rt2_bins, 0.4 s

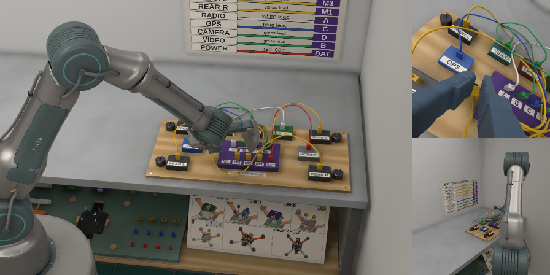R 238 -530 848, 64 -15 -76, -13 -99 8, 11. Base. Camera -1012 -236 1964, 74 -16 -65, -24 -97 -3

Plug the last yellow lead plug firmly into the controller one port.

0 124 119 136 138 189 118 255 128 128 128
